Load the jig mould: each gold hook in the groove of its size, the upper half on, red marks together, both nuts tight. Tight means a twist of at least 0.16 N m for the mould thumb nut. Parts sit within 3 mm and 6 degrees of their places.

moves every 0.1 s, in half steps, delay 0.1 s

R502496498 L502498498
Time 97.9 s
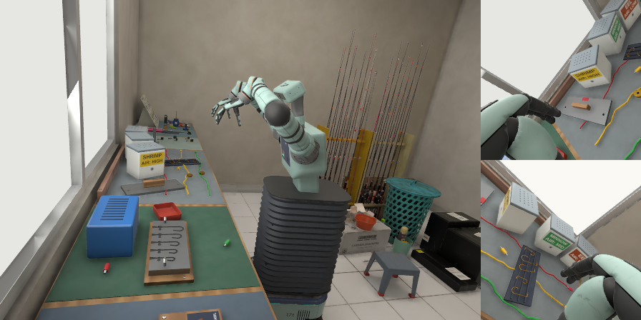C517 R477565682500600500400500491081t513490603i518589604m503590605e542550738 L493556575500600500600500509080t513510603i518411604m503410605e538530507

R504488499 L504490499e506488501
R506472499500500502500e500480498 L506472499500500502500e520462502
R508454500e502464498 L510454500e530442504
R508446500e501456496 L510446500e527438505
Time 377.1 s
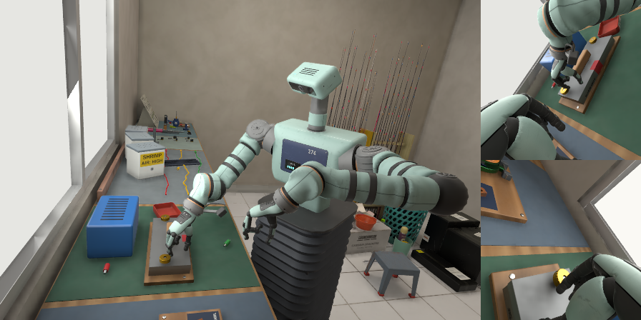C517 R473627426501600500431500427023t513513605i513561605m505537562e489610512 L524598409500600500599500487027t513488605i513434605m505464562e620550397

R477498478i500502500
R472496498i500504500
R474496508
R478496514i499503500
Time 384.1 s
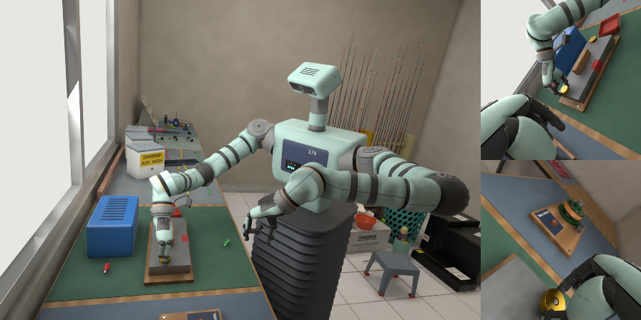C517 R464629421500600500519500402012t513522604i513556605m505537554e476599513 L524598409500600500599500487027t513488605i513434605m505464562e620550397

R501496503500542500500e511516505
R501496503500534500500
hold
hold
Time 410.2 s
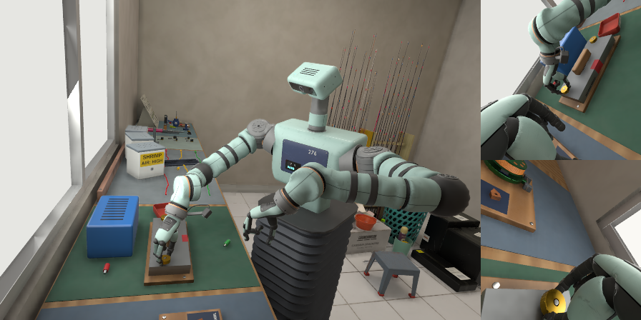C517 R464629421501600500448501414012t508522604i514556605m506537556e475599514 L524598409500600500599500487027t513488605i513434605m505464562e620550397

hold
Rt510528489m500501498
R500496504500504500500
R500496504500524500500
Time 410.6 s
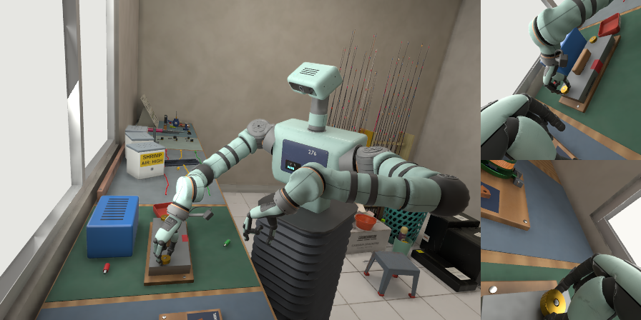C517 R464629421500600500446500416012t509522604i514556605m506538553e475599514 L524598409500600500599500487027t513488605i513434605m505464562e620550397

R501496503500540500500
R501494503500530500500
Rt512528489
hold
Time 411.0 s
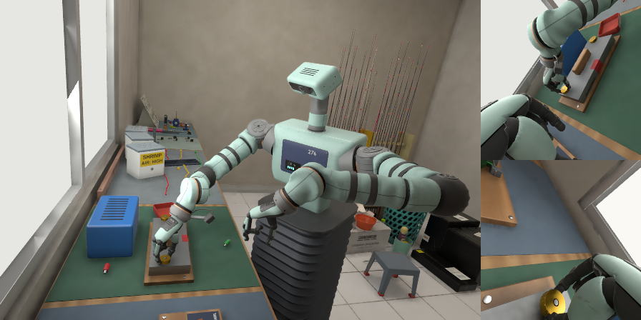C517 R464629421500600500431500428012t507522604i515555605m506538553e478600511 L524598409500600500599500487027t513488605i513434605m505464562e620550397

R500496504500502500500
R501496503500506500500t514529488
R503496503500524500500
R503496503500542500500
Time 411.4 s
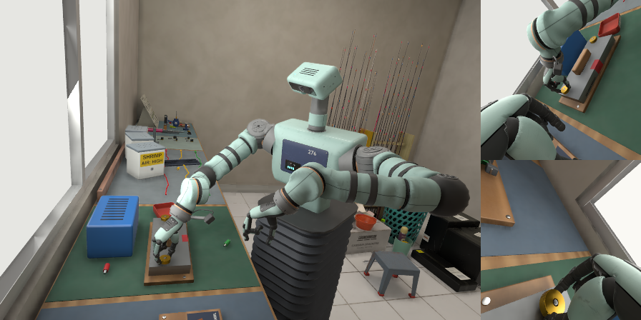C517 R464629421500600500428500431012t508522604i515555605m506538553e479600510 L524598409500600500599500487027t513488605i513434605m505464562e620550397

R501496503500532500500
Rt515529488
hold
Rt517529487
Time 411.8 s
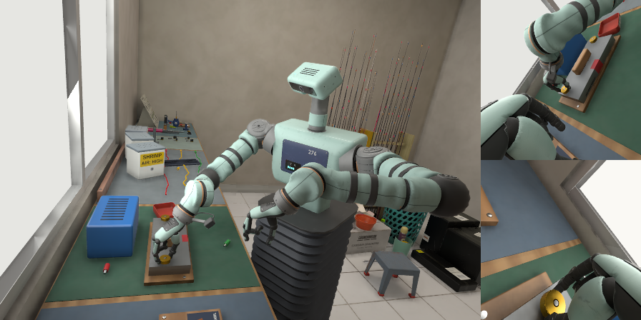C517 R464629421500600500417500444012t507522604i515555605m506538553e482601508 L524598409500600500599500487027t513488605i513434605m505464562e620550397

R500496504500506500500
R500496504500526500500
R501496503500542500500
R503496503502532501500
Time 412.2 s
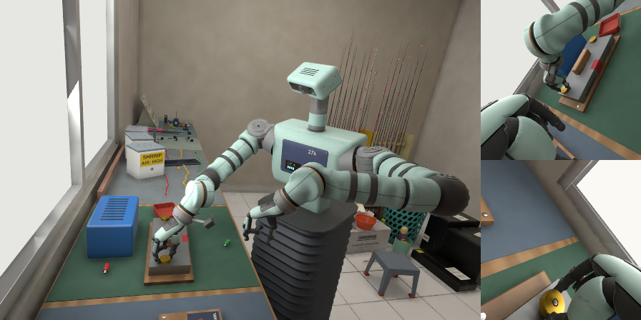C517 R464629421501600500411501454012t508522604i516555605m506538553e485601505 L524598409500600500599500487027t513488605i513434605m505464562e620550397

Rt518530487
hold
hold
Rt511516496i500484495
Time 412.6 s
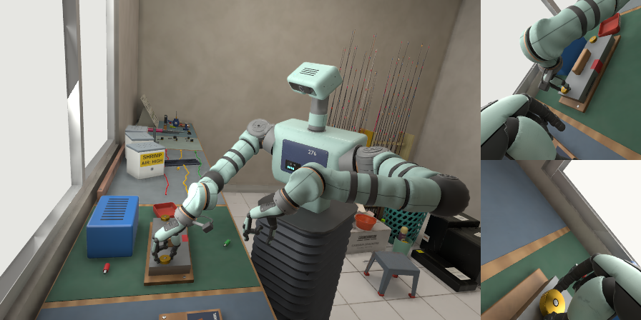C517 R464629421500600500408501462012t508522604i516556605m506538553e486601504 L524598409500600500599500487027t513488605i513434605m505464562e620550397

R501496503500504500500t499500500i500499500
Rt500499500i500501500
Rt501499500i500501500
Rt502498500i500501500
Rt501497500i500502500
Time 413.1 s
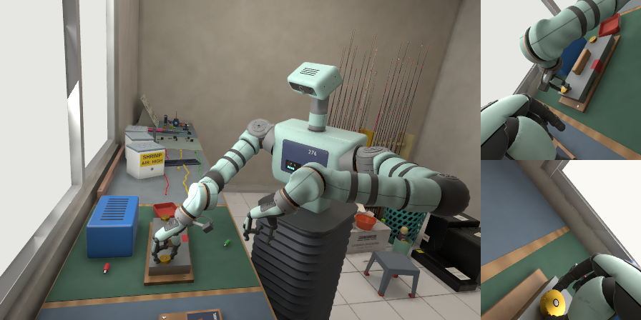C517 R464629421500600501407501463016t507519604i516559606m506538553e486601503 L524598409500600500599500487027t513488605i513434605m505464562e620550397

Rt503493500i499507500m500499504
Rt504494500i498508499m500498506
Rt503497501i497504500m500498506
Rt503500501i498500500m499500505
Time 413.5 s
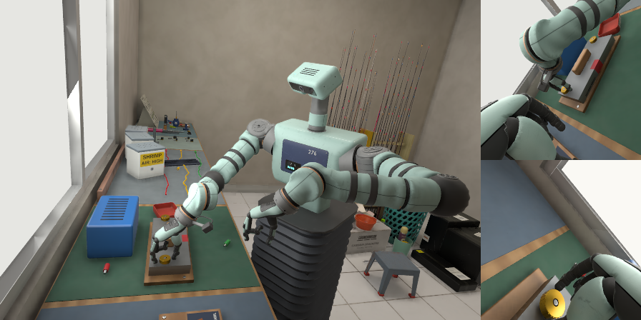C517 R464629421500600501407501463025t511513604i514566605m506536558e487601503 L524598409500600500599500487027t513488605i513434605m505464562e620550397

Rm499501504
Rt501501500i499499500
hold
hold
R500496504500476500500e476494518
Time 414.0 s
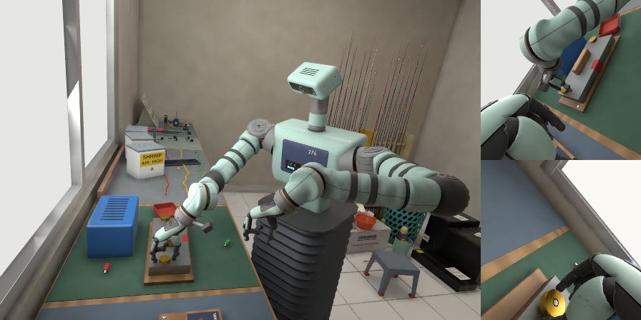C517 R464629421500600501407501463023t513515605i513565606m505537562e487601503 L524598409500600500599500487027t513488605i513434605m505464562e620550397

R500496504498452499500
R500496504498438499500
R500496504498430499500
R500498504498426499500
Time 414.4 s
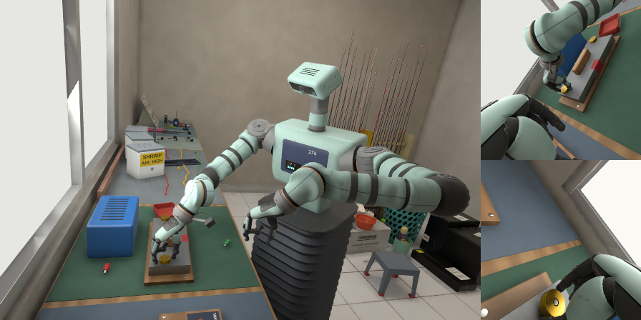C517 R464628421500600500427500432023t513515605i513565606m505537562e478600512 L524598409500600500599500487027t513488605i513434605m505464562e620550397

R501496503498430499500
R499496502498444499500
R499496502500462500500
R501496503500480500500
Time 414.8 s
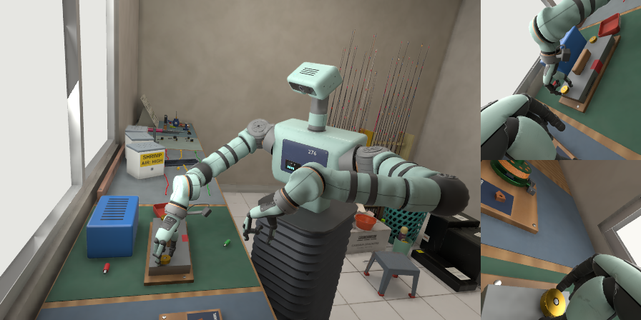C517 R464629421500600500465500406023t513515605i513565606m505537562e473598516 L524598409500600500599500487027t513488605i513434605m505464562e620550397

hold
hold
hold
Rt500505500i500494500
hold
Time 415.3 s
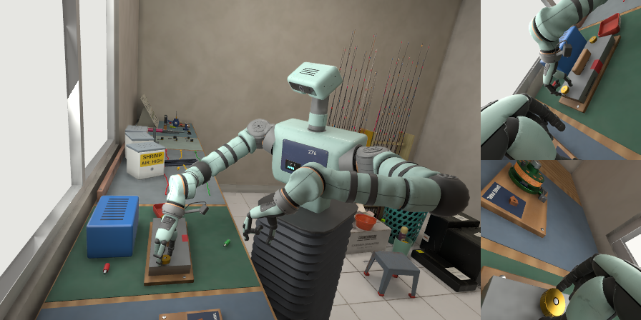C517 R464629421500600500470500405022t513515605i513563606m505537562e473597517 L524598409500600500599500487027t513488605i513434605m505464562e620550397

Rt500505500i500494500
Rt500505500i500494500
Rt500504500i500499500
R501496503t501505499i501492498
Rt502518494i503479493m500500498
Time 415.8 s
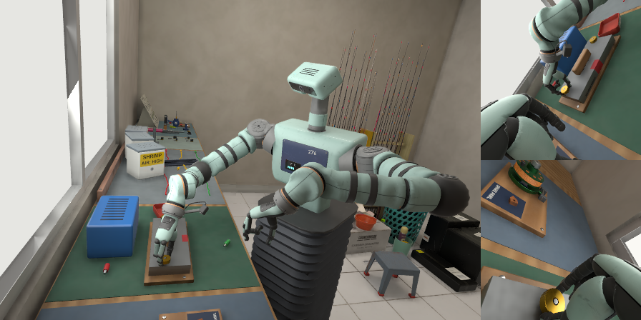C517 R464629421500600500470500405015t513520605i513559606m505537562e473597517 L524598409500600500599500487027t513488605i513434605m505464562e620550397

Rt503529488i505469486m500500497
R501496503500508500500t504532486i506466484
R504494502498524499500t504532486m500500497
R505494503498534499500
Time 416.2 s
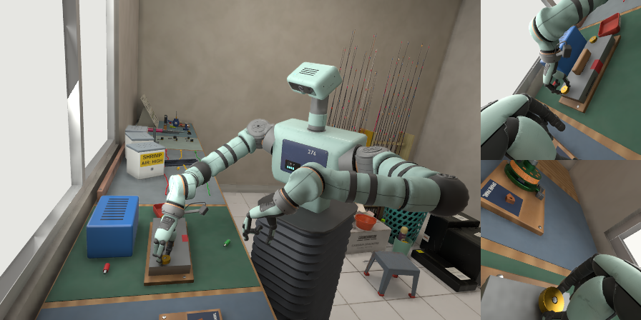C517 R463629421500600500462500407011t510523604i513556605m505537559e473598516 L524598409500600500599500487027t513488605i513434605m505464562e620550397

R506494501500536500500m500500497
R506494501500528500500t508530487
hold
R505494503500504500500t511530486m500500498
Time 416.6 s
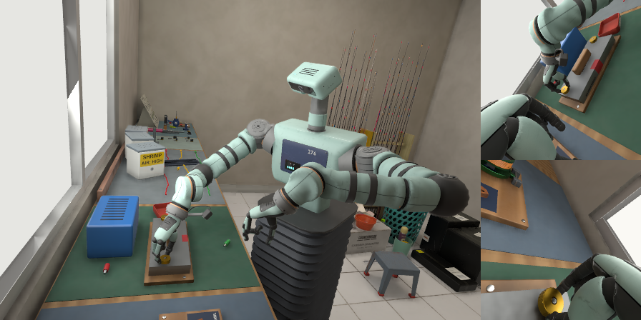C517 R463629421500600499445500416009t507524603i513555605m505537556e475599515 L524598409500600500599500487027t513488605i513434605m505464562e620550397

hold
hold
R508494502500522500500t512530486m500501498
R508494502500540500500
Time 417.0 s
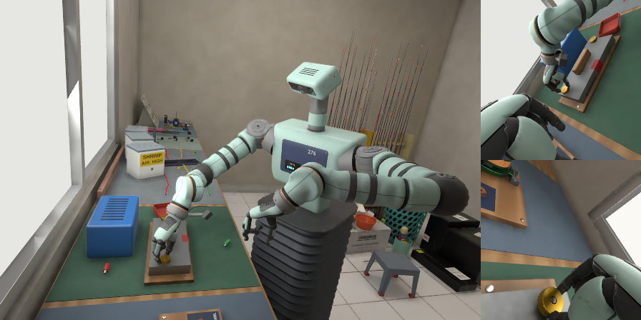C517 R463629421500600500440500420008t507525603i513555605m505537554e476600514 L524598409500600500599500487027t513488605i513434605m505464562e620550397

R508494502500528500500e510498483
R509494500500510500500t514529487
R508494502
Rt516529487i505470485
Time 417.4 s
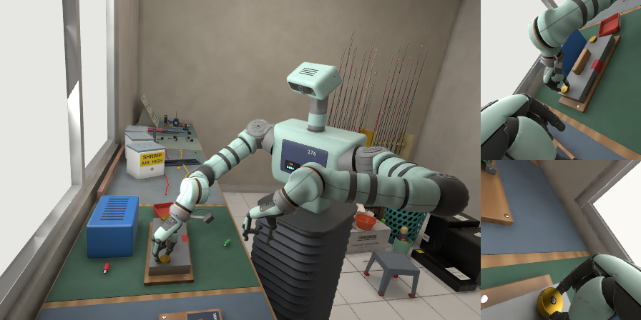C517 R463629421500600500430500428008t505526603i514555605m505538553e477600512 L524598409500600500599500487027t513488605i513434605m505464562e620550397

R508494502500504500500
R510494502500522500500t517529486
R510494502500538500500
R511494501500528500500
R514494493498510499500t508524489
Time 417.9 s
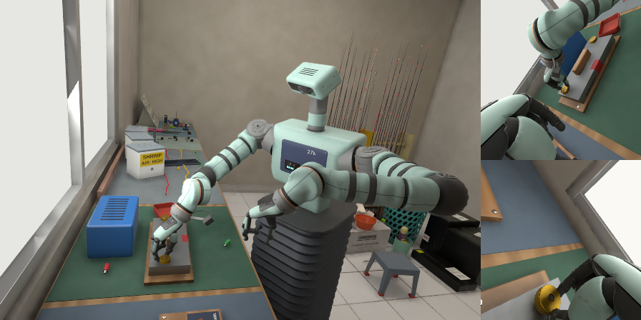C517 R462629423499600500419499442002t509530602i513552604m505538552e480601510 L524598410501600500599499487027t513488605i513434605m505464562e620550397

Rt507525488i506471485
hold
R505496498500500500500
Rt507509495i506473485
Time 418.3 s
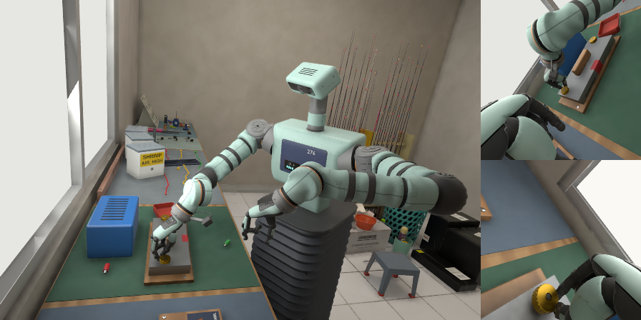C517 R462629422499600499417499444000t509547596i514548603m505538552e480600510 L523598409501600500599499487027t513488605i513434605m505464562e620550397

Rt507509496i506473485
hold
hold
R514496502t507510495i506472483
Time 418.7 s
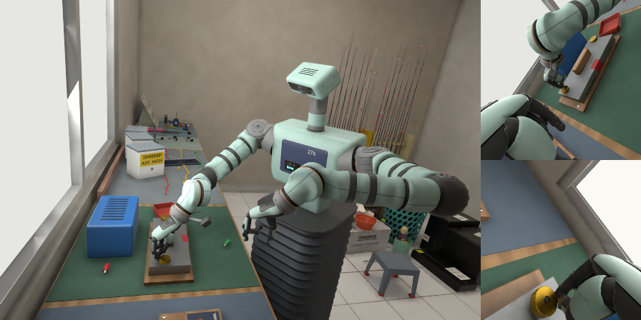C517 R461629422499600499417499444000t508547596i514546604m505538553e480600510 L524598409500600500599500487027t513488605i513434605m505464562e620550397

hold
Rt507507496i506475486
Rt505493502i502490495m500498503
Rt502474506i500510502m500498507
Rt501467506i500519502m500499506
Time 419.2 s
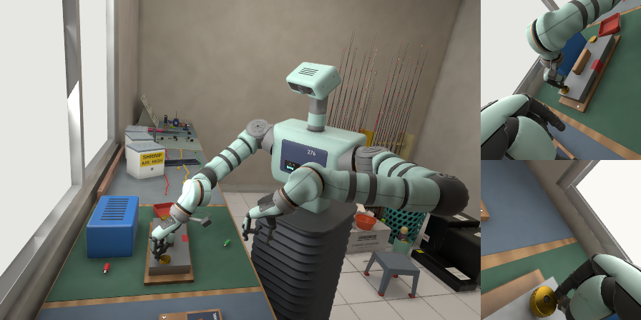C517 R461629423499600500417499444000t508542597i514549605m505537556e480601510 L524598409500600500599500487027t513488605i513434605m505464562e620550397

Rt502467506i499519502
Rt505468505m500500502
Rt506483502i499504500m500500504
Rt503498501i500499500
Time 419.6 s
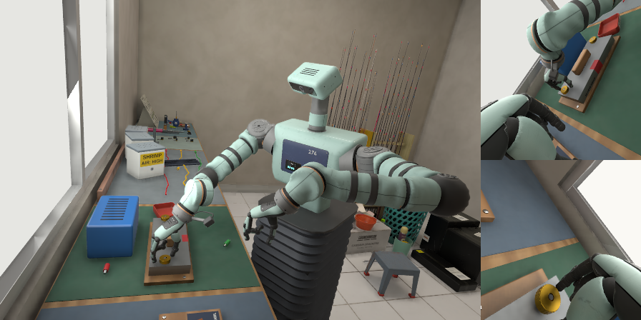C517 R463629422499600500417499444031t512508603i513567607m505536560e480601510 L525598409500600500599500487027t513488605i513434605m505464562e620550397

Rt501505500i500498499m500500502
Rt500506500i500498499
Rt500505501
hold
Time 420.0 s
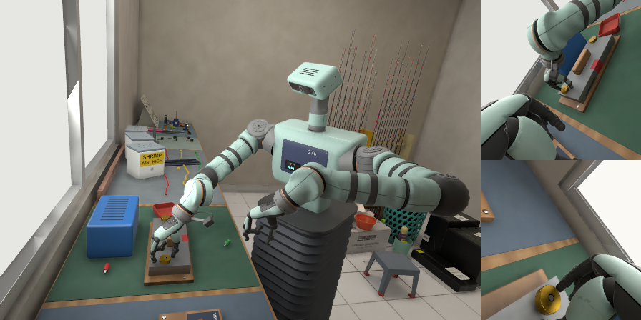C517 R463629422499600499417499444025t513513604i513564606m505536562e480601510 L524598409500600500599500487027t513488605i513434605m505464562e620550397

hold
R507486499501476498500
R513478495501454498500
R512478492500440500500
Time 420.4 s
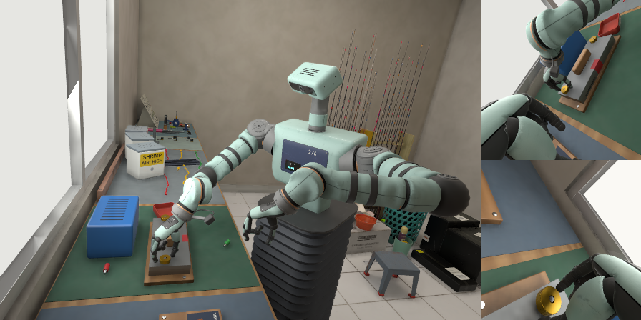C517 R464627421500600500428500430023t513515605i513564606m505536562e478600511 L524598409500600500599500487027t513488605i513434605m505464562e620550397

R510484493501432498500
R506496496499430497500
R503508497499434497500
R503512499500450500500
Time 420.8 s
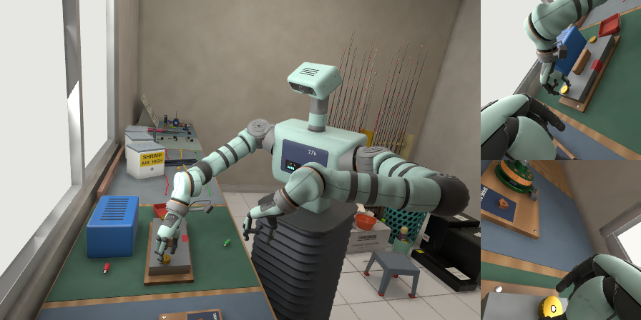C517 R466627420500600501472501404023t513515605i513564606m505536562e473596515 L524598409500600500599500487027t513488605i513434605m505464562e620550397

R502510501500466500500
R499504502498482499500
hold
hold
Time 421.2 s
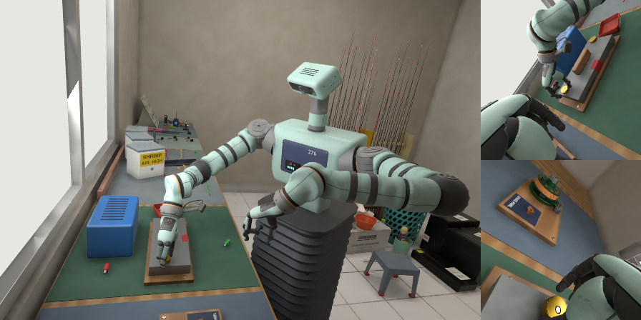C517 R466628420500600500488500401023t513515605i513564606m505536562e472596515 L524598409500600500599500487027t513488605i513434605m505464562e620550397

hold
hold
hold
R501498503
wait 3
R496498509
R490498513500502500500
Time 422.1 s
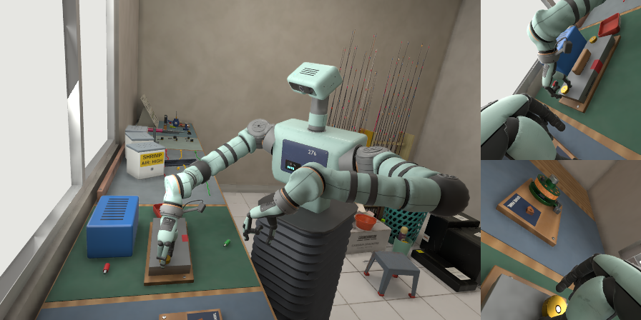C517 R466628420500600500488500401023t513515605i513564606m505536562e472596516 L524598409500600500599500487027t513488605i513434605m505464562e620550397

hold
hold
hold
Rt500505500i500495500
hold
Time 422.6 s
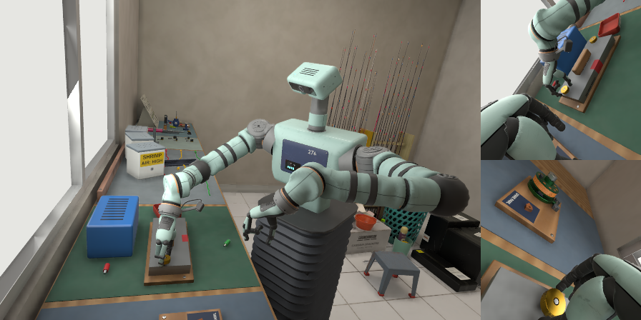C517 R464629421500600500487500401023t513515605i513564606m505536562e472596517 L524598409500600500599500487027t513488605i513434605m505464562e620550397

Rt500505500i500494500
Rt500505500i500494500
Rt500505500i500499500
Rt500503499i500496499
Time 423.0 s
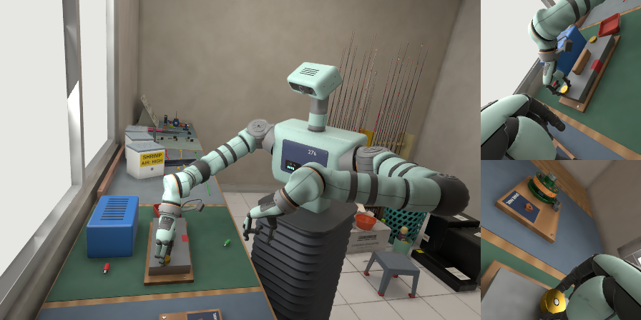C517 R464629421500600500487500401014t513521605i513558605m505536562e472596517 L524598409500600500599500487027t513488605i513434605m505464562e620550397

Rt501509497i501490497m500500498
Rt501514496i502484496m500500497
Rt501516495i502483495
Ri502483495m500500497
hold
Rt502516496m500500497
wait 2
Rm500500498
hold
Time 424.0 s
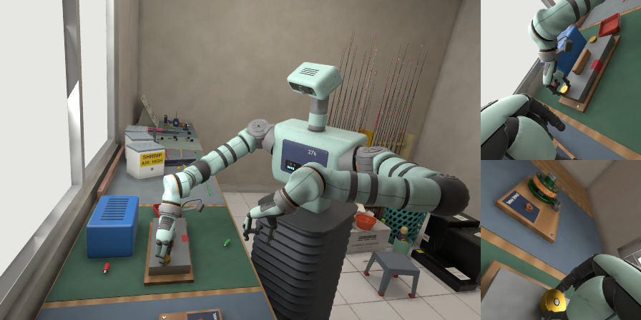C517 R464629421500600500487500401012t512522604i513557605m505537555e472596517 L524598409500600500599500487027t513488605i513434605m505464562e620550397

hold
Rm500501498
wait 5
Rt501509498i501491498m500500501
Rt500496500i500504500m500500502
Rt498495500i502505500
Rt493497500i507502500m500500502
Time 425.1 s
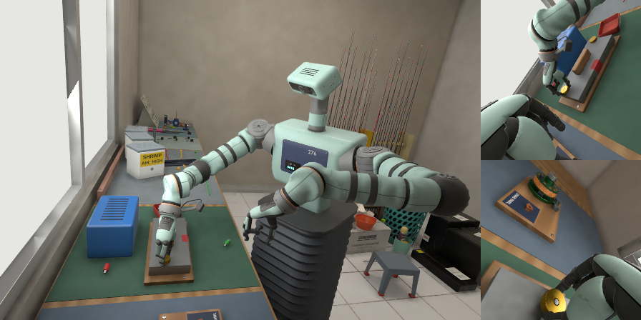C517 R464629421500600500487500401017t512519604i514560605m505537555e472596517 L524598409500600500599500487027t513488605i513434605m505464562e620550397

Rt487502500i512498500m500500502
Rt486507500i514493500m500500502
Rt490509500i508492500m500500502
Rt500511500i501490499
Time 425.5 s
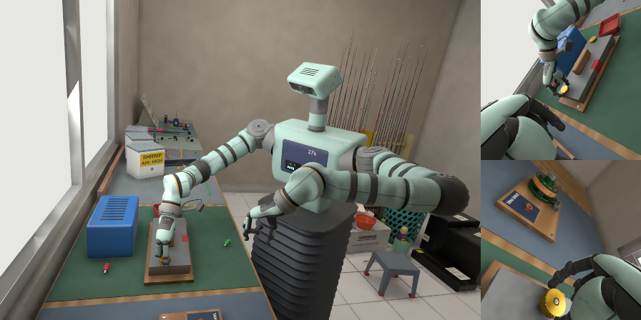C517 R464629421500600500487500401011t497523605i529556606m505537557e472596517 L524598409500600500599500487027t513488605i513434605m505464562e620550397

Rt509515499i493486497
Rt514516498i491484495m500500501
Rt515510499i492488496
R501496503i492488495
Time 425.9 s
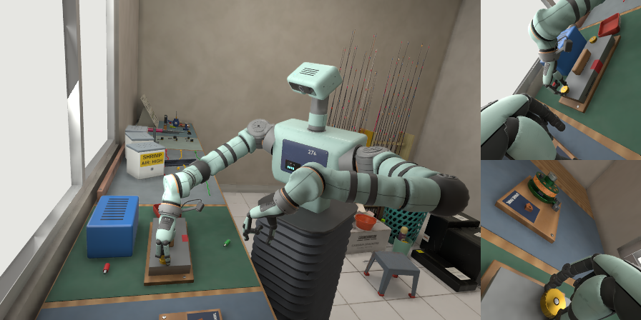C517 R464629421501600500487500401003t499529605i526551606m505537558e472596517 L524598409500600500599500487027t513488605i513434605m505464562e620550397

Rt515510498
Rt516511497i493487494
Rt517512496i493487494
Rt517513496i492487494
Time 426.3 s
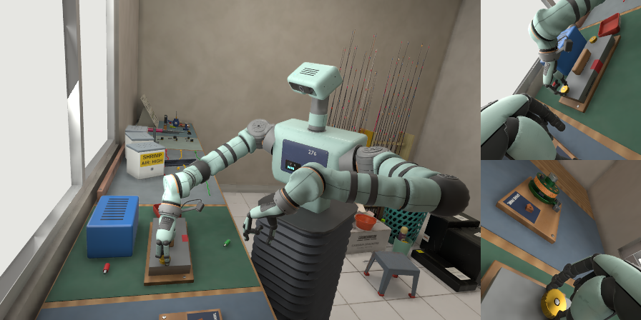C517 R464629421501600500488500401004t499528603i524552605m505537558e472597517 L524598409500600500599500487027t513488605i513434605m505464562e620550397

Rt518513496i492486494
hold
Ri496483494
Rt512494501i496502500
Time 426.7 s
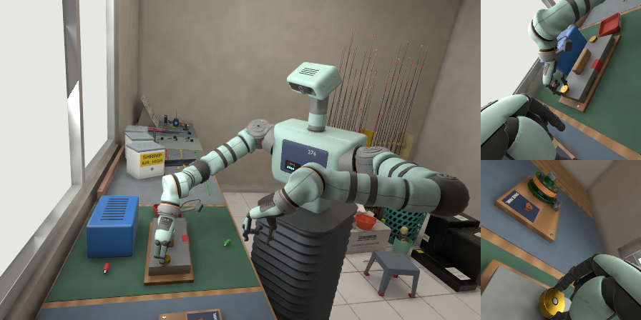C517 R464629421501600500487500401007t502527603i515556605m505537558e472596517 L524598409500600500599500487027t513488605i513434605m505464562e620550397

Rt512491501i497505500
Rt511491501i499505500m500500501
Rt500496501i504502500
Rt490500500i511499500
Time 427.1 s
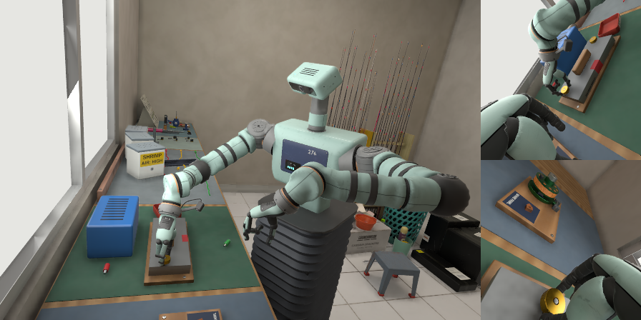C517 R464628421500600500487500401019t512518604i513562606m505537559e472596517 L524598409500600500599500487027t513488605i513434605m505464562e620550397

Rt485506500i515494500
Rt486508500i512493500
Rt495510500i505491499
Rt506514499i497487497
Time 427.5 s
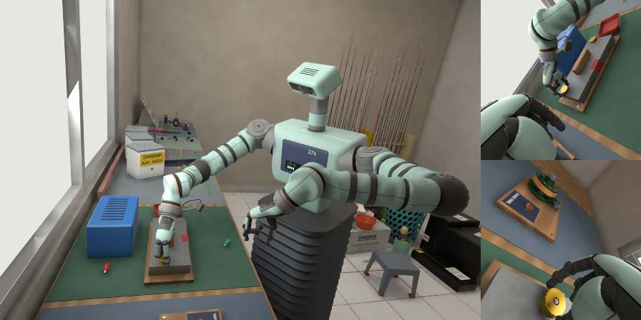C517 R464629421500600500487500401009t496524605i528555606m505537559e472596517 L524598409500600500599500487027t513488605i513434605m505464562e620550397

Rt513517498i491484495
Rt515510499
hold
Rt515510498
Ri492487495
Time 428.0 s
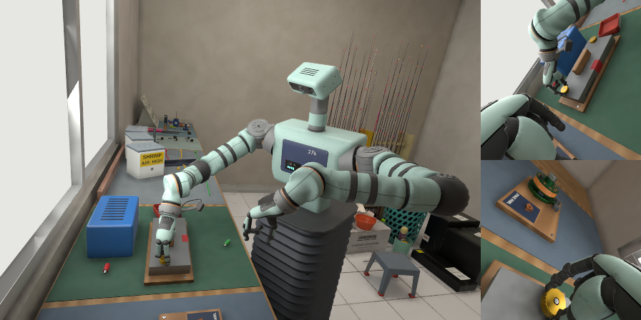C517 R464629421501600500487500401004t500528604i526552605m505537559e472596517 L524598409500600500599500487027t513488605i513434605m505464562e620550397

Rt516511496i492487494
Rt517512496i492487494
Rt518513495i493486494
Ri493486495
Rt519514496
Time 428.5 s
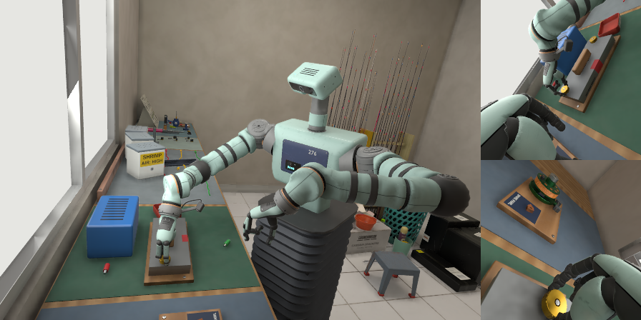C517 R465629421501600500488500401006t499527602i521554605m505537559e472596517 L524598409500600500599500487027t513488605i513434605m505464562e620550397

Rt513512497i496484495
Rt512506499i498491497
Rt512495501i497501499
Rt512491502i498505500
